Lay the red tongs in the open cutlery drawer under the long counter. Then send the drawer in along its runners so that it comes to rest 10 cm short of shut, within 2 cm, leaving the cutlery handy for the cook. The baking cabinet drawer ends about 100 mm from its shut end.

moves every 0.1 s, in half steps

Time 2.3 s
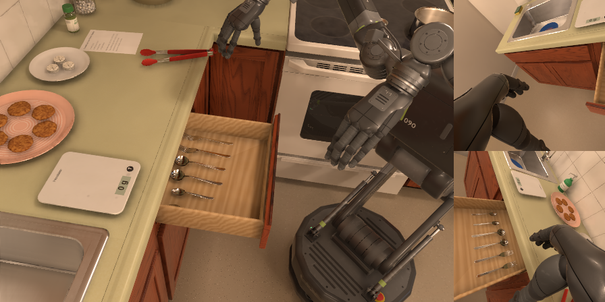C547 R520647491500600500419500441096t515488623i521606624m504606625r487607622l472604602e598615553 L569627377500600500581500559096t515512623i521394624m504394625r487393622l472396602e643598336

R500498498 L500498498
R500500500500502500500
R495502505500506500500
R489504512500514500500t500501500i500499500m500499500r500499500 L502500499
R480508520500522500500
R474514528500532500500t500505501i500497501m500497500r500499500l500499501
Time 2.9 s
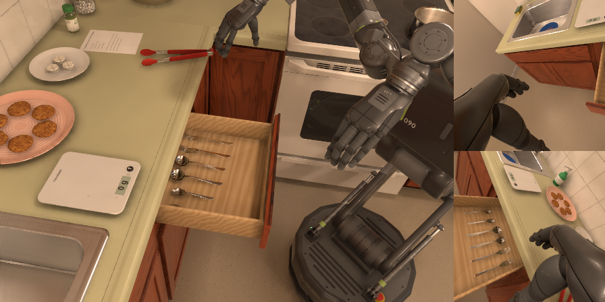C547 R517649493500600500414500448096t515489623i521604624m504606625r487606622l472604602e599614553 L569627377500600500581500559096t515512623i521394624m504394625r487393622l472396602e643598336

R468516535500538500500t500502501i500498501m500497500r500497500l500498501
R466518537502540500500i500499500m500498500r500498500
R466518537502540500500i500499500m500499500r500498500l500499501
R466518537502540500500
R465518539500540502500t500501500i500504499l500502499
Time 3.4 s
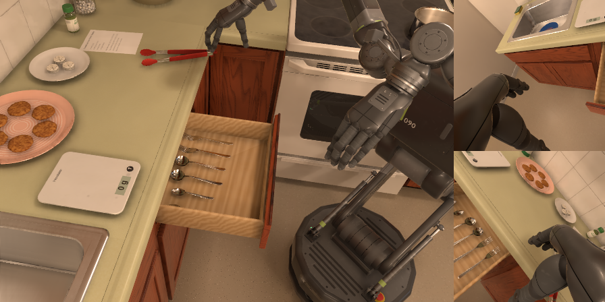C547 R509654503501600500402501480094t515491624i521598626m504603625r488603622l472602604e599608550 L569627377500600500581500559096t515512623i521394624m504394625r487393622l472396602e643598336

R463518538500540502500t500503501i500504499m500499500r500499500l500499500
R466518537500538500500t500511502i500499500m500497500r500498500l500498501
R466518537502540500500t500502500i500500499m500499500l500498501
R466518537502540500500t500510501i500496501m500497500r500498500l500499501
R466516537502540500500t500496499i500500499m500498500l500502499e472486480
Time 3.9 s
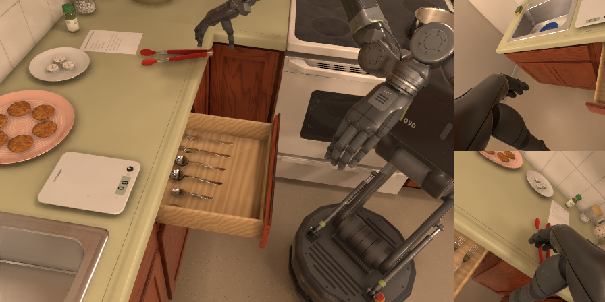C547 R500659513500600500401500516086t515499625i521600626m504601625r488601622l472601604e593605547 L569627377500600500581500559096t515512623i521394624m504394625r487393622l472396602e643598336

R466518537500540500500t500496499i500501500m500499500e468490479
R464518536500540502500t500498499i500501500m500499500r500499500l500498501
R464518536501540502500t500498499l500499501
R465518539502540500500t500502500i500498500m500499500r500498500l500498501
R465518539500540500500t500512502i500493501m500496501r500497500l500498501
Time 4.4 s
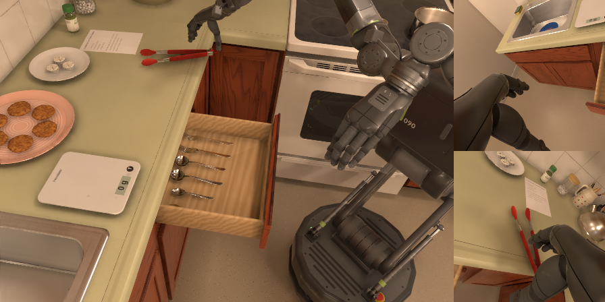C547 R490664523500600500413500549087t515496624i521599626m504599625r488599622l472599605e584604542 L569627377500600500581500559096t515512623i521394624m504394625r487393622l472396602e643599336

R465518539500540500500t500501500i500497499m500498500r500498500
R468518537502538500500t500508500i500499500m500498500r500498500l500498501
R468518537502538500500t500495499i500502499
R466516537502540500500t500504500i500497500m500497500r500498500l500499501
R466516537500540500500t500496500i500498500m500499500e450516469
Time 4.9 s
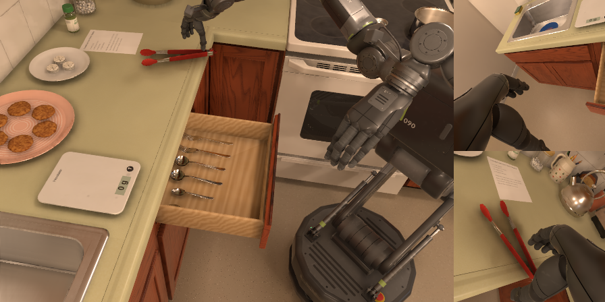C547 R481669533501600500436500577078t515502625i521595626m504595625r488596622l472596607e572608536 L569627377500600500581500559096t515512623i521394624m504394625r487393622l472396602e643599336

R466518537500538502500i500501500e449514464
R466518537501538502500t500499500i500501500m500499500r500499500l500499500
R468518537502540500500t500510500i500495500m500497500r500498500l500498501
R470514536500538500500t500499500i500501500m500499500
R471512532500534500500t500513500i500492501m500495500
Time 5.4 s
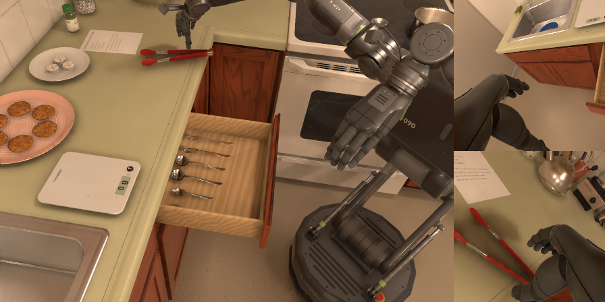C547 R472675543501600500466501594072t515505625i521592626m504593625r488593622l472595607e559613526 L569627377500600500581500559096t515512623i521394624m504394625r487393622l472396602e643598335

R480510524501524502500t500496499i500500499m500500499
R488506515501516502500i500500499m500501500
R496500509m500502500
R499498504500504500500
hold
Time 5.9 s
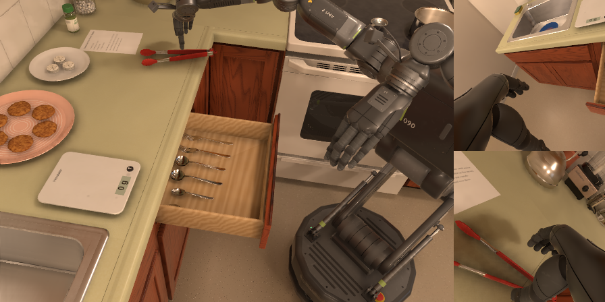C547 R468677547500600500479500598075t515502624i521592625m504592625r488593622l472594608e553617519 L569627377500600500581500559096t515512623i521394624m504394625r487393622l472396602e643598335

R504496499
hold
R504496499t500501500i500499500m500499500
R501506496r500498500l500499500
R498518493i500498500r500499500
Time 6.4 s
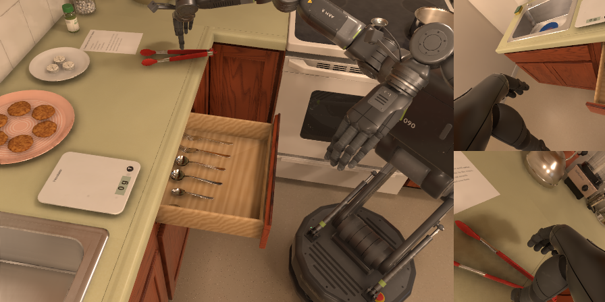C547 R468677547500600500479500598074t515502624i521591625m504592625r488593622l472593608e552617519 L569627377500600500581500559096t515512623i521394624m504394625r487393622l472396602e643598335

R494534490t500501500r500496500l500497501
R490546489500498500500t500509500i500495500m500498500r500494500l500497501
R490550489t500503500i500496500m500497500r500498500l501496501
R494544492t500504500i500496500m500495500r500497500
R499530496m500495500l500498500
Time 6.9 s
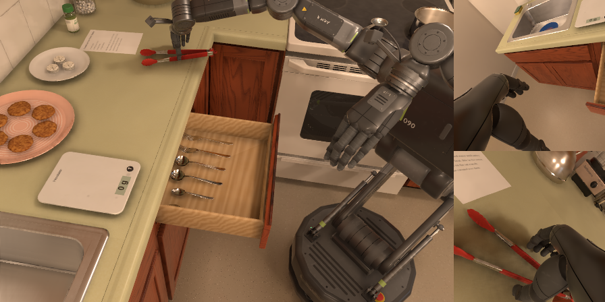C547 R465689545501600500478500598065t515507624i521586625m504588625r488588622l473588609e549623516 L569627377500600500581500559096t515512623i521394624m504394625r487393622l472396602e643599335

R502518499t500507500i500496500m500499500
R504508499t500501500i500499500m500498500
hold
hold
Rt499500500i500499500l500499500
Rt500505500i500495500m500495500r500495500l500494500
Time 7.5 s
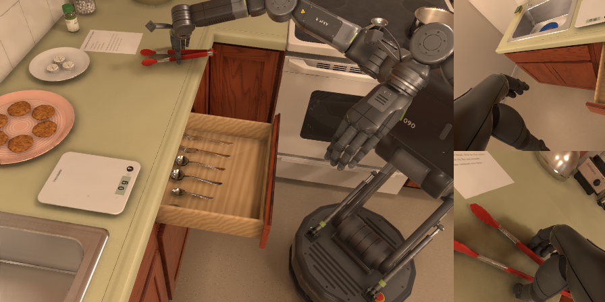C547 R465692545501600500478500598060t515510624i521584625m504585625r488586622l472587609e548624516 L569627377500600500581500559096t515512623i521394624m504394625r487393622l472396602e643598335

Rl500494500
Rt500505500i500495500m500495500r500495500l500494500
Rt500504500i500495500m500495500r500495500l500494500
Rt500504500i500495500m500495500r500495500l500494500
Rt500504500i500501500m500495500r500495500l500494500
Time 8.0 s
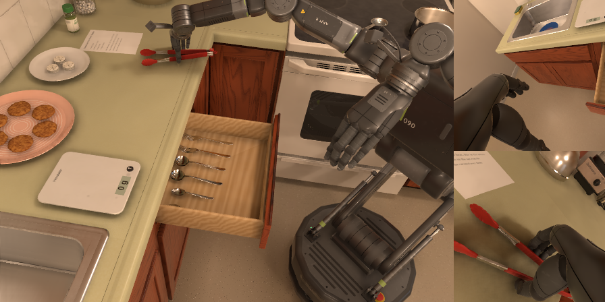C547 R465692545501600500478500598045t515517624i521577625m504576625r488578622l472576609e548624516 L569627377500600500581500559096t515512623i521394624m504394625r487393622l472396602e643598335

Rt500504500i500502500m500495500r500495500l500494500
Rt500499500m500495500r500495500l500494500
Rt500506499i500496500m500498499r500496500l501500500
Rt501516497i500490499m500497498l500502500
Rt502526494i500486498m500495498r500497499
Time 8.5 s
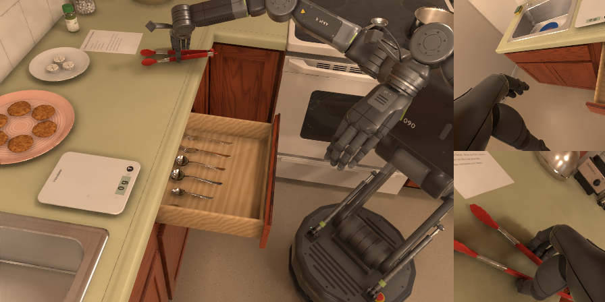C547 R465692545501600500478500598038t515521624i521575625m504573625r488572622l473572609e548624516 L569627377500600500581500559096t515512623i521394624m504394625r487393622l472396602e643599335

Rm500494498r500496499
Rt501516495i500486497m500490498l500498500
Rt500510497i500485496m500491499l500494500
Rt500509498i499486496m500493499r500499500l500494500
Rt500505499i499492498m500497500l500495500
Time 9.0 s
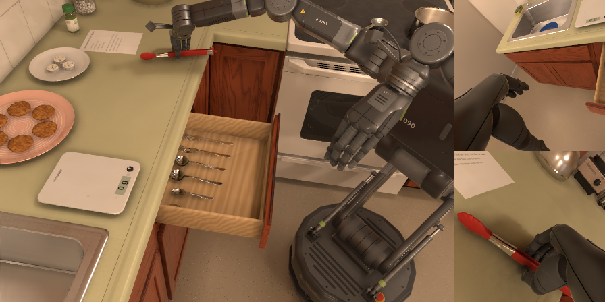C547 R465692545501600500478500598008t515539621i521561623m504562623r488568621l472567609e548624516 L569627377500600500581500559096t515512623i521394624m504394625r487393622l472396602e643598335

Rt500503500i500496500m500498501l500496500
Rt501505499m500497500l500496500
Rt501506499i500495499m500496500
Rt501509498i500493498m500496499l501497500
Rm500496499
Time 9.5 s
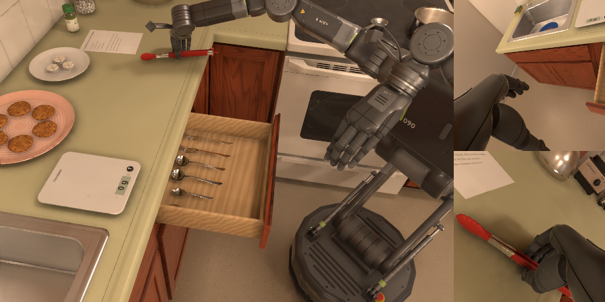C547 R465692545501600500478500598008t515538622i521560624m504561624r488567621l472562609e548624516 L569627377500600500581500559096t515512623i521394624m504394625r487393622l472396602e643598335

Rt501509497i500493498m500496498l500497500
R504488499i499493498m500495499
R504474499
R508454492
R512430478t500510497i500493498l500499500
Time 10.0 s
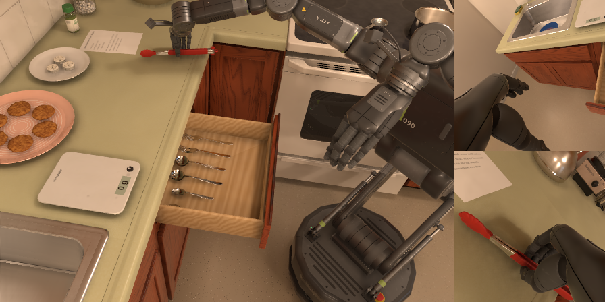C547 R465688544501600500478500598007t516537623i521560624m504559625r488567621l472559609e549622516 L569627377500600500581500559096t515512623i521394624m504394625r487393622l472396602e643599335

R516424471t501511496i500492498m500495498
R516432471t501514495i500491497r500499500
R513460483t501516494i499490496m501494497
R506480491t501518493i499489496r500499500
R504494499500500500500m501493497r500499500l500499500
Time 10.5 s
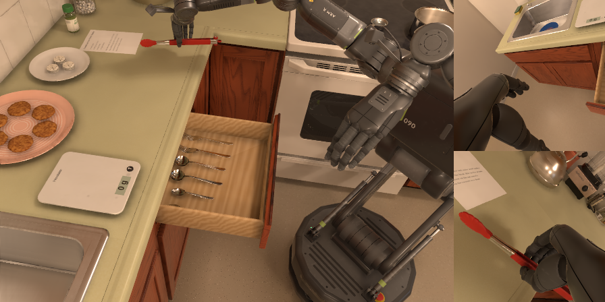C547 R468675539501600500478500598006t515538623i520559624m504559624r488566621l472558609e552615517 L569627377500600500581500559096t515512623i521394624m504394625r487393622l472396602e643598335

R502496499i500489496
Ri500488496r500499500
R506496491500498500500
R511498480500494500500
R518500461500488500500e512482509
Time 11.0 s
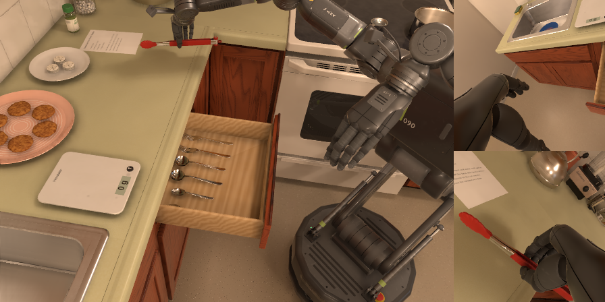C547 R468675537501600500477500597006t516538623i521559625m505559624r488565621l472558609e553614518 L569627377500600500581500559096t515512623i521394624m504394625r487393622l472396602e643599335

R528504439498482500500e521474514
R535506418498476500500t501518493m500492497r500499500l501499500e523470514
R542508401499472498500
R543508395499470498500
R544510392497468497500
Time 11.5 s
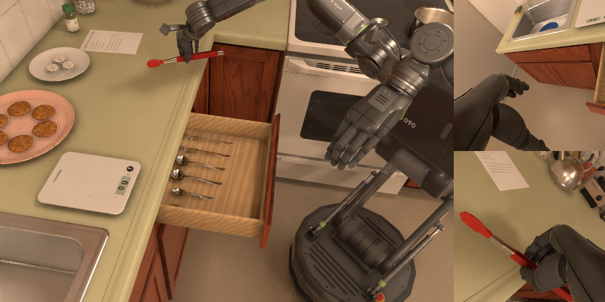C547 R475677519502600500459501591006t516537623i521559625m504558625r488564621l473557609e558606520 L569627377500600500581500559096t515512623i521394624m504394625r487393622l472396602e643598335

R544510392497466497500
R544510394497468497500
R544510394497468497500
R544510394499468498500e498482475
R546512394498468500500e495482470
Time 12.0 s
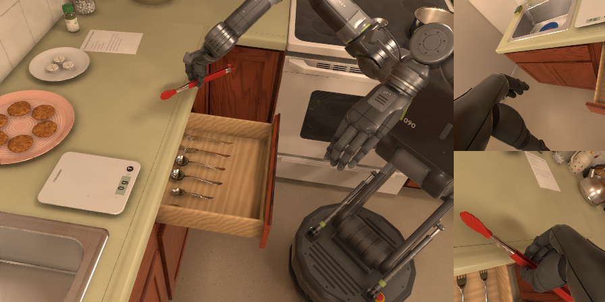C547 R487681489504600499433504574006t516537623i521559625m504558625r488564621l473557609e559602517 L569627377500600500581500559096t515512623i521394624m504394625r487393622l472396602e643598336

R549518399497468497500e493486471
R551526404497466497500t500518493m500492495r500499500l499499500
R553536412497464497500
R560550418497462497500
R562556425497462497500
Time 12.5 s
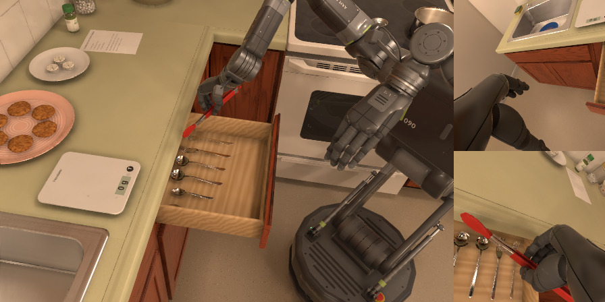C547 R500690464507600499413507550006t516537623i521559625m504558624r488563621l472557609e557600510 L569627377500600500581500559096t515512623i521394624m504394625r487393622l472396602e643598336

R564560428497462497500
R566562426497460497500r500499500l501499500
R563564430497462497500e470534474
R560564435497464497500e467544477
R551572447496472499500
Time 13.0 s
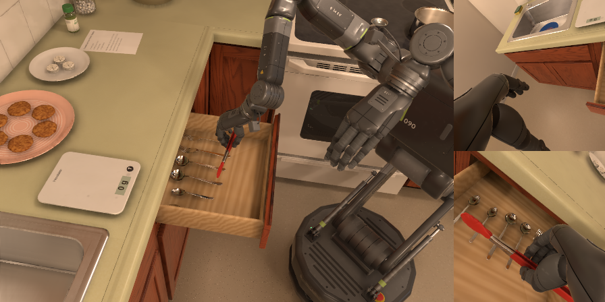C547 R516707446510599500402510518006t516537623i521559625m504558624r488562621l472556609e549607502 L569627377500600500581500559096t515512623i521394624m504394625r487393622l472396602e643598336

R541578461496478499500
R531586475498488500500
R519586488
R513582497
R510570501
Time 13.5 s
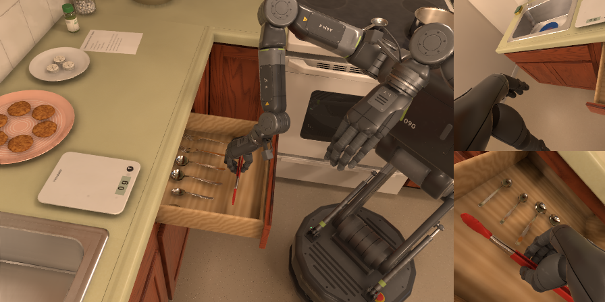C547 R523729440511599500401511508006t516537623i521559625m504558624r488562621l472556609e541620491 L569627377500600500581500559096t515512623i521394624m504394625r487393622l472396602e643598336

R506554500
R506538500500498500500
R504524499m501492497r500499500l499499500
R504514499
R502506500
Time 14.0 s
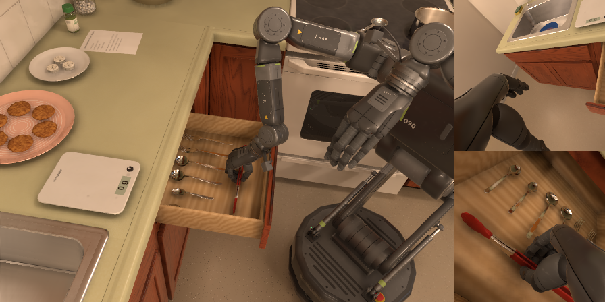C547 R524740440511599500401511507006t516537623i521559625m504558624r488562621l471556610e539628487 L569627377500600500581500559096t515512623i521394624m504394625r487393622l472396602e643598336

hold
Rt499518494r500499500l500501500
hold
hold
R502496499t499518493r500499500l501499499
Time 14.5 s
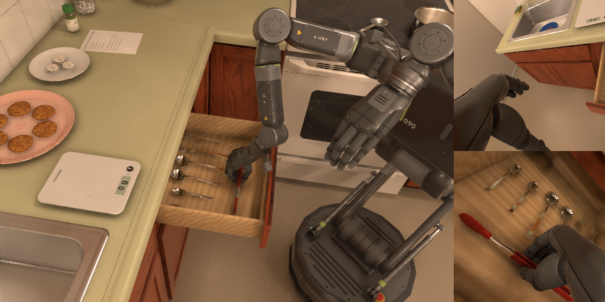C547 R523740440511599500401511507006t515537624i521558625m504558624r488561621l471557610e539628487 L569627377500600500581500559096t515512623i521394624m504394625r487393622l472396602e643598336

hold
R505494497
hold
hold
hold
Rt499514495i500492497m500493497 L504506501500502502500
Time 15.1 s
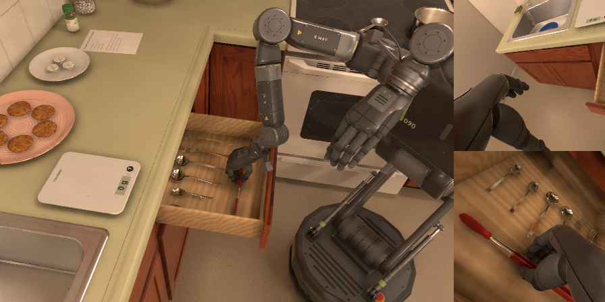C547 R524740440511599500401511507006t515537624i521558625m504558624r488560621l472556609e539628487 L569627377500600500581500559096t515512623i521394624m504394625r487393622l472396602e643598336

Rt500505499i500497499m500498499 L503514505499504504500
Rt500499500i500501500m500501500r500501500l500501500 L504522507499506504500
Rt500499500i500501500r500502500l500502500 L503530511499508506500
Rt500499500i500502500m500502500r500503500l500503500 L505540514500510506500
Rt500501499i500501499m500501499r500503500l500503500 L504548516500512508500
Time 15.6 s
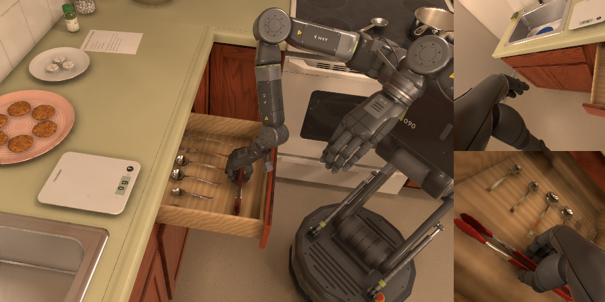C547 R524740440511599500401511507017t515530625i521562625m504562625r488562621l472558609e539628487 L569634380496600499584504554096t515512623i521394624m504394625r487393622l472396602e642602333

Rt500498498i500504499m500504499r500506500l500507500 L503556519498514510500
Rt499492498i500510499m500510499r500511501l498514501 L504564524497516512500
Rt499487498i500517499m501516499r500513501l499515501 L504568524497516512500e496528484
Rt500482498i499521499m501519499r500515501l500519500 L504570524497518512500
Rt501482498i499521498m501521498r500515500l502517499 L504570524497518512500
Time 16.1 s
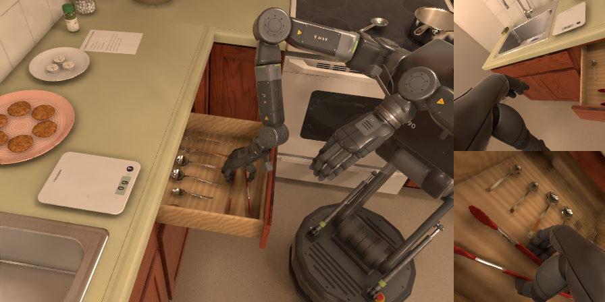C547 R524740440511599500401511507053t515514623i521583624m505581624r488578622l471578610e539628487 L569651385486599497590513542096t515512623i521394624m504394625r487393622l472396602e641609329

Rt500489500i500507501m500508501 L504570524499518512500
Rt500499501i501497501m499499501r499504500 L504570524499516512500
Rt500504501i501493501 L504570524499516512500
Rt500504501r500499500 L504570524497518512500e485540494
R502496500 L504570524497518512500e487540495
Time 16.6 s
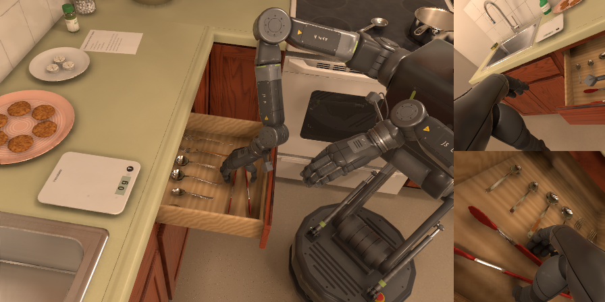C547 R524740440511599500401511507066t515506624i521587625m504587625r487587622l473589609e539628487 L569670391476597499593523527096t515512623i521394624m504394625r487393622l472396602e637620327

R502490500 L504570524497518512500
R502480500 L505570522497516512500
R500460500 L504568524499516512500
R500444500 L504572524499518512500e488560499
R498426501 L504570524497518514500e487556503
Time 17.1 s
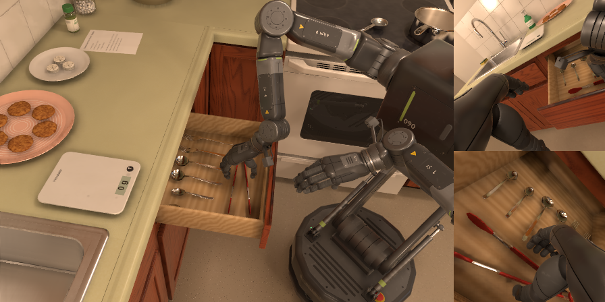C547 R523733440511599499401511507064t515507624i521587625m504587625r488587622l473589609e540623490 L569688398466594501593533512096t515512623i521394624m504394625r487393622l472396602e633634326

R496410501 L502570523497518514500e489560503
R491402504 L502572523497516512500e491566502
R485394509 L503570521497516512500e495566505
R480398522500500500500 L503570521497516512500e499566504
R477404535 L501570521499516512500e500562506
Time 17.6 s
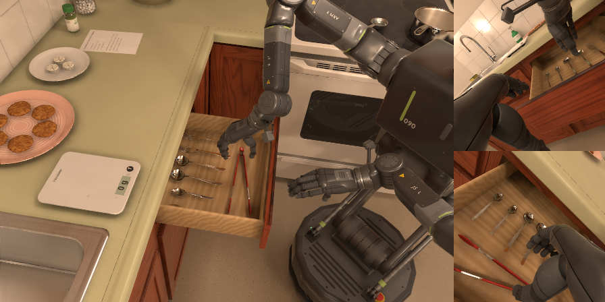C547 R520709442510599499401510507064t515507624i521587625m504587625r488587622l473589609e549608502 L568707404457590504590543497096t515512623i521394624m504394625r487393622l472396602e631650327

R469410550 L501568519499514510500e502558509
R464414559 L500568516498512508500e502554509
R463418563 L499560512499510506500e502548509
R463418563e549496568 L498552508499508506500e504542509
R467428558e542498554 L497540505e502532509
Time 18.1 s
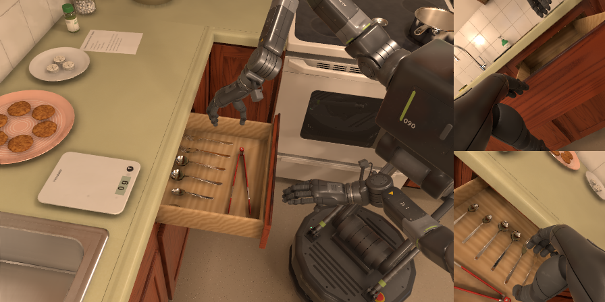C547 R511687457511599499401511507064t515507624i521587625m504587625r488587622l473589609e561604522 L567723408451587508586549487096t515512623i521394624m504394625r487393622l472396602e632664330

R471436550 L497534503e499526510
R480454536 L498526501e500518508
R488468524 L498518500e501514504
R496484509 Le500506502
L502502499
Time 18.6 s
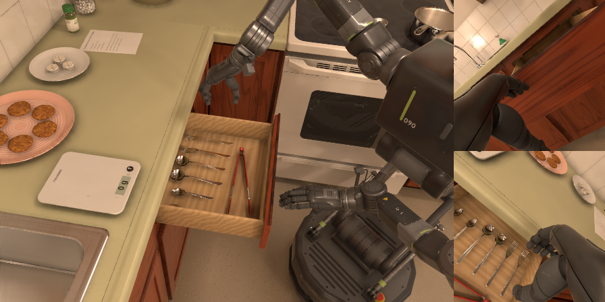C547 R506677466511599499401511507064t515507624i521587625m504587625r488587622l473589609e567604529 L567730409451587508586550486096t515512623i521394624m504394625r487393622l472396602e632668331

hold
hold
hold
hold
hold
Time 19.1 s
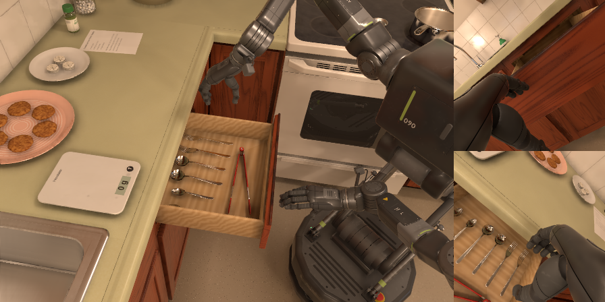C547 R506677466511599499401511507064t515507624i521587625m504587625r488587622l473589609e567604529 L567730408451587508586550486096t515512623i521394624m504394625r487393622l472396602e632668331

L502496499
hold
hold
hold
R502498500 L496498499
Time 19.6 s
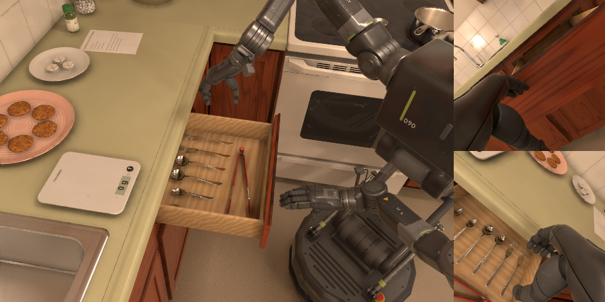C547 R506677466511599499401511507064t515507624i521587625m504587625r488587622l473589609e567604529 L567729408451587508586550487096t515512623i521394624m504394625r487393622l472396602e632668331

L489498501
L478498505
L467498506e491508510
L450498508e496524516
L435498510e495534521
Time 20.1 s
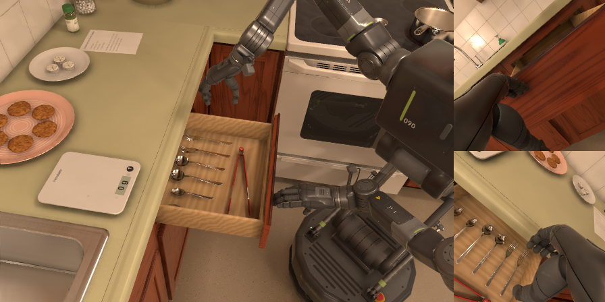C547 R506677466510599499401511507064t515507624i521587625m504587625r488587622l473589609e567604529 L560729410451587508586549486096t515512623i521397625m504396626r487394622l472396602e631670333

L417498512
L408498512i500496499m500497500
L406498513
R500498498 L406498513i500495498m500496499r500498500e457490549
L408498514e458488553
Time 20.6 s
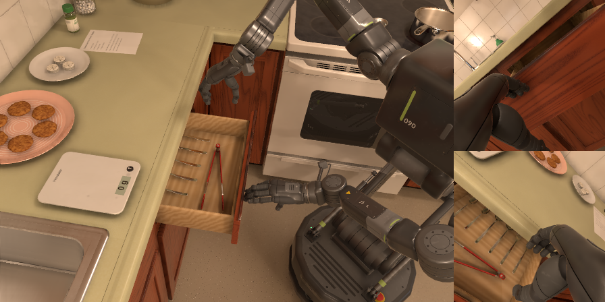C547 R505677466510599499401510507064t515507624i521587625m504587625r488587622l473589609e567604529 L538730413451587508586549486096t515512623i521397625m504396626r487394622l472396602e623672343

L408496514i501495498m500495499e463502557
L412496513i501495498e475520558
L418496512i501494498r500498499e481530559
L427496510i501494498e483526558
L438498509i501493497m500495499e484522556
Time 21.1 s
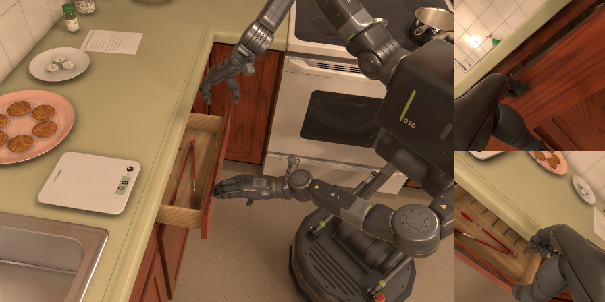C547 R506677466510599499401510507064t515507624i521587625m504587625r488587622l473589609e567604529 L516730417452587508586549487096t515512623i521395625m504395625r488393622l472396602e616676358

L453496507m500495499e490518549
L467496506i500494498r500501500e494516538
L479496503e497514528
L487498501e499510520
L494496500
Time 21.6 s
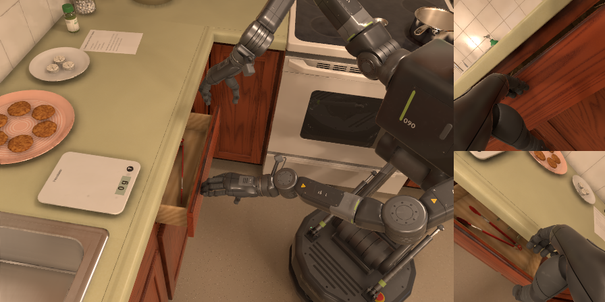C547 R506677466510599499401511507064t515507624i521587625m504587625r488587622l473589609e567604529 L507730418451587508586549486096t515512623i521394624m504394625r488394622l472396602e614679366

hold
hold
Lm501496500
L504496499
L521492497e511510480
